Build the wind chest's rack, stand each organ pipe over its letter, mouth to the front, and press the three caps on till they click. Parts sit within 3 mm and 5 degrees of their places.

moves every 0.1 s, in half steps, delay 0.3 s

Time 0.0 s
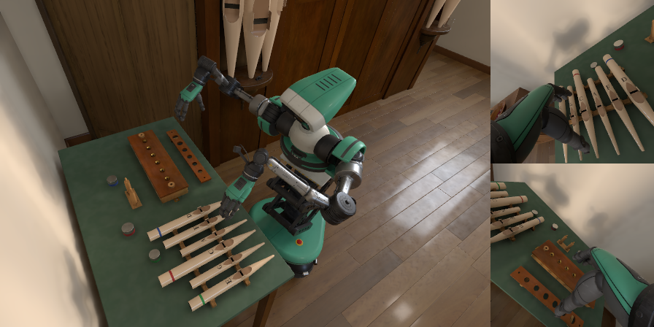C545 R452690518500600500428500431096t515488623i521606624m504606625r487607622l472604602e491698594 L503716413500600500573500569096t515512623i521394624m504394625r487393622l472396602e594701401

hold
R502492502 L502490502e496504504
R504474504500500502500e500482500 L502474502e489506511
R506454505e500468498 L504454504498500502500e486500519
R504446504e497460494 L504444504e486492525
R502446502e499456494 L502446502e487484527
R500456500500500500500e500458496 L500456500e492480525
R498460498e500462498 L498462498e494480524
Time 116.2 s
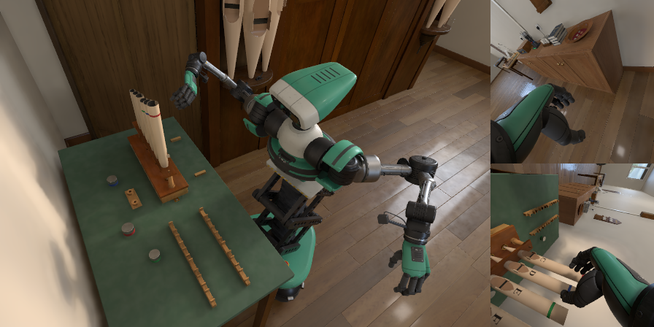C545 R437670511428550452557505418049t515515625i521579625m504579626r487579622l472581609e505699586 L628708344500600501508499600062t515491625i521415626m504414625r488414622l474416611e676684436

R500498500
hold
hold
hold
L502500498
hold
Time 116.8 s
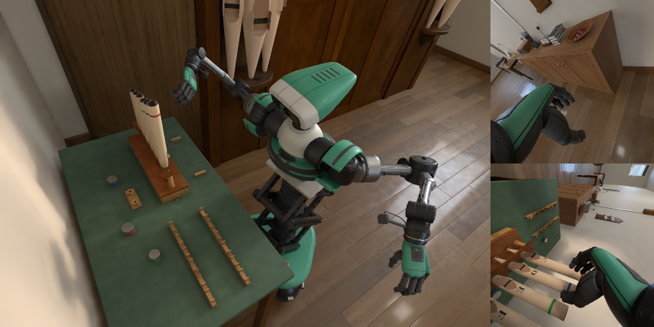C545 R437668512429553454557505418049t515515625i521579625m504579626r487579622l472581609e504697586 L628708344500600501508499600062t515491625i521415626m504414625r488414622l474416611e676684436

hold
R500500500
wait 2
B501499495
B503497486
B505494476
B507492466
B509490456
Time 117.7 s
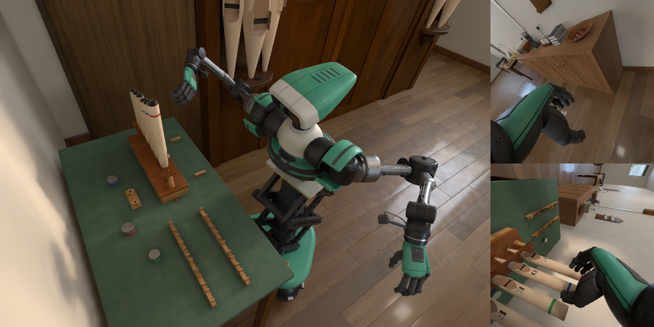C545 R437668513429553454557505418049t515515625i521579625m504579626r487579622l472581609e504697586 L627708344500600501509499600062t515491625i521415626m504414625r488414622l474416611e676684436

B510487447
B511485440
B513483433
B514482427
B515480422
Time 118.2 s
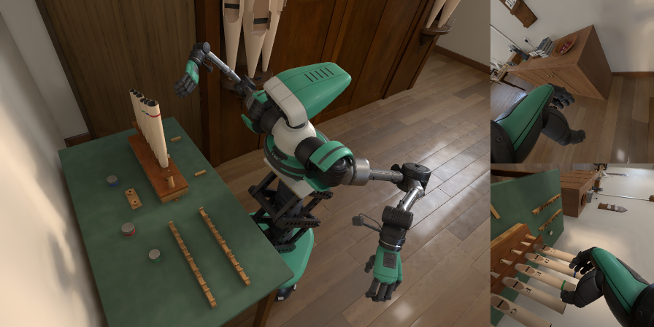C545 R436668532423553464545505411049t515515625i521579625m504579626r487579622l472581609e512697596 L602708339500600501522499598062t515491625i521415626m504414625r488414622l474416611e662684424

B515480419
B516479416
B515479415
B515479416
B515480419
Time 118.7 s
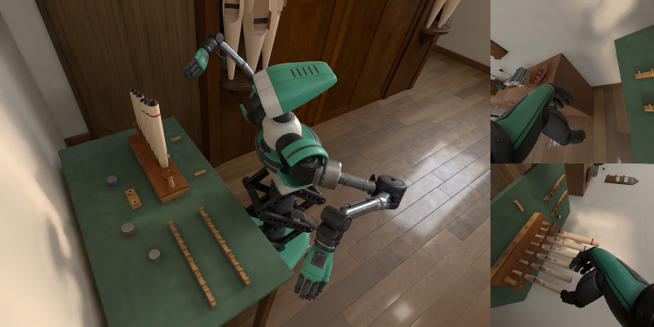C545 R442668571417553486520505402049t515515625i521579625m504579626r487579622l472581609e532697612 L551708341500600501547499588062t515491625i521415626m504414625r488414622l474416611e631684407

B515480422
B514481426
B513483431
B512485438
B511487446
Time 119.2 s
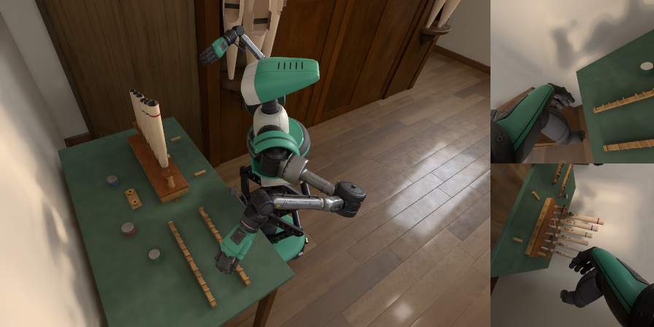C545 R460668611416553511490505401049t515515625i521579625m504579626r487579622l472581609e559697624 L496708359501600501571499570062t515491625i521415626m504414625r488414622l474416611e593684398

B509489455
B507492464
B505494474
B503496485
hold
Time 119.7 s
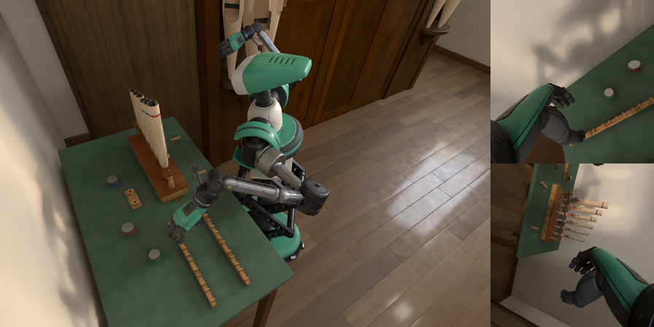C545 R480668636420553529469505405049t515515625i521579625m504579626r487579622l472581609e579697627 L462708382501600501584499554062t515491625i521415626m504414625r488414622l474416611e564684399

hold
hold
hold
hold
hold
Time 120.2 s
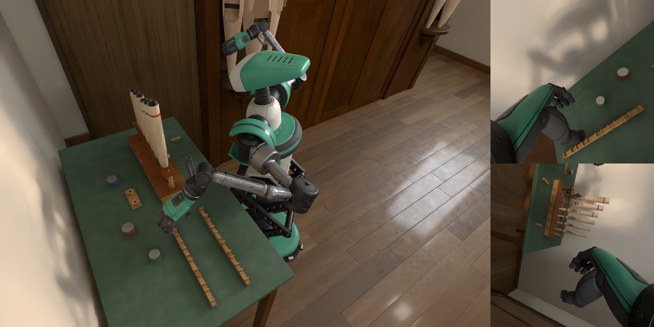C545 R486668641422553533464505407049t515515625i521579625m504579626r487579622l472581609e584697627 L455708388501600501587499549062t515491625i521415626m504414625r488414622l474416611e558684400

hold
hold
Li500499500
Lt500504500i501495500m500498500r500503500
Lt500510501i501488501m501492501r500521493l500507500
Lt500517499i502486500m501485500r501538476l504533491
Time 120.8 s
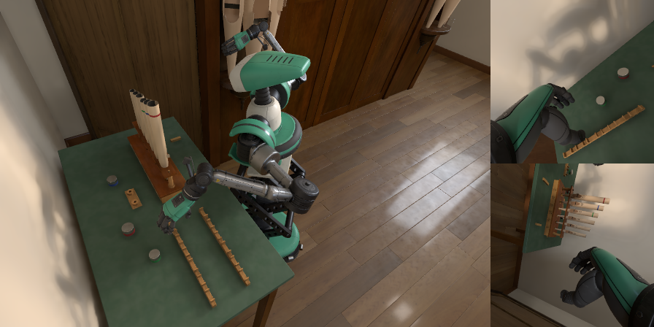C545 R486668641422553533464505407049t515515625i521579625m504579626r487579622l472581609e584697627 L455708388501600501587499549062t515491625i521415626m504414625r488414622l474416611e558684400

Lt500516498i502488499m502483500r502540453l506545467
Lt500511498i502491498m501487499r502523456l503532451
Lr501508474l500509461
Lr501501492l500500482
Lr500500498l500500494
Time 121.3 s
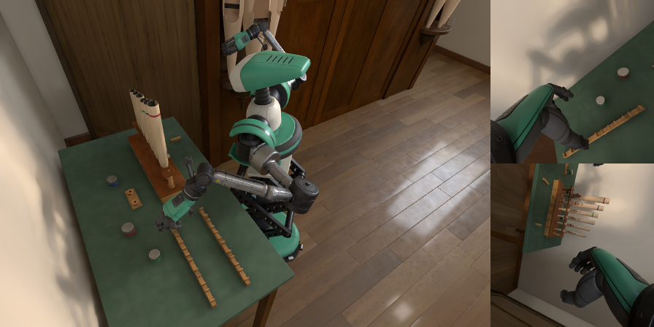C545 R486668641422553533464505407049t515515625i521579625m504579626r487579622l472581609e584697627 L455708388501600501587499549096t515509624i523399626m506398626r489458586l479459591e558684400

Lr500500496l501500496
L495502506500504500500t500496501i500506501m500504500
L478506520500512500500t500491501i500512501m500510500r500500497e477526484
L456510538500524500500t500489501i500514500m500512500e458534472
L433516556500538502500t500487500i500511500m500512500
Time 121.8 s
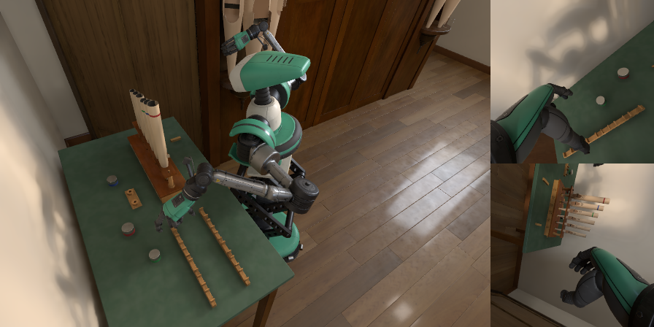C545 R486668641422553533464505407049t515515625i521579625m504579626r487579622l472581609e584697627 L455708388501600501587499549096t515512623i524395624m506394625r490460568l479461560e558684400

L417522571500548502500t500488500i500505500m500512500
L406524584500554502500t500494500i500505500m500505500
L399526591500558502500t500496500m501505500
L395528595502562504500t500494500m500501500
L395528593502562504500t500499500
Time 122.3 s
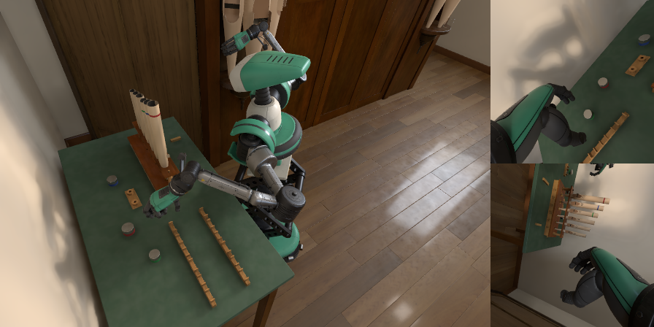C545 R486668640422553533464505407049t515515625i521579625m504579626r487579622l472581609e584697627 L440712401500600500598500521069t515495624i524411625m506411625r490460566l479461559e547687393

L395530593502560504500t500499500m500501500
L395530593502556504500t500501500
L397532593502552504500
L397536593500548504500
L399538595500544504500
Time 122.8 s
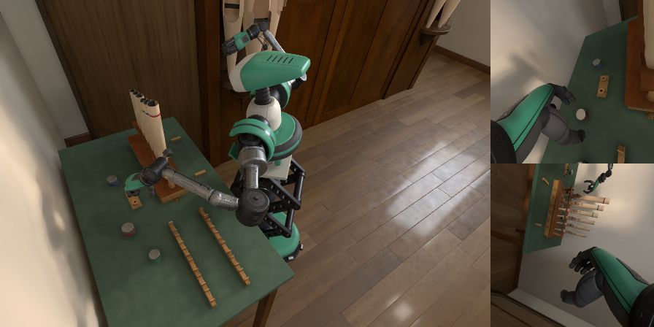C545 R486668640422553533464505407049t515515625i521579625m504579626r487579622l472581609e584697627 L413720426499600502594501467062t515491624i524414625m506414625r490460566l479461559e517685387

L401540595500538504500
L401542593502532504500
L403546593502528502500e384510576
L405546594500524502500
L407544590500522504500
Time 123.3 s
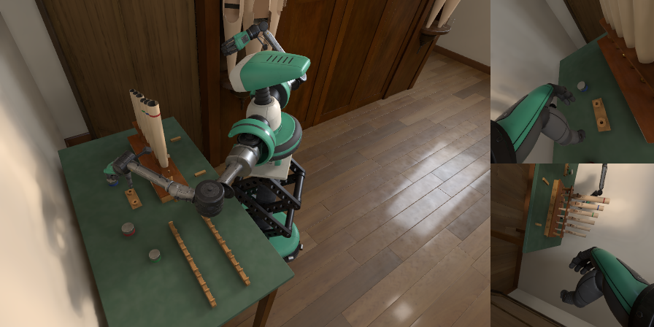C545 R486668641422553533464505407049t515515625i521579625m504579626r487579622l472581609e584697627 L387729451499600502574502433062t515491624i524414625m506414625r490460566l479461559e483685394

L416546583500518504500
L427544572500516504500
L443548555500512504500
L458552538500508502500
L476554522500504502500
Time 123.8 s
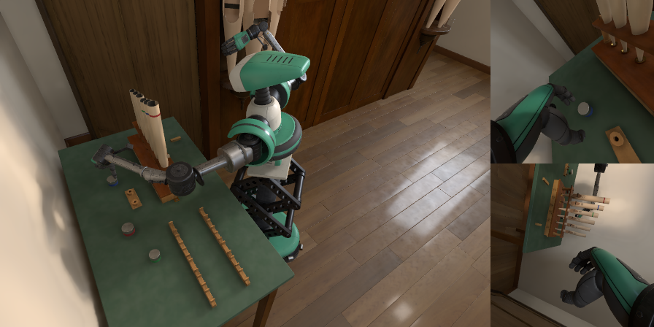C545 R486668641422553533464505407049t515515625i521579625m504579626r487579622l472581609e584697627 L363741474499600503558503419062t515491624i524414625m506414625r490460566l479461559e456690418

L487550511
L494538501
L498524500
hold
hold
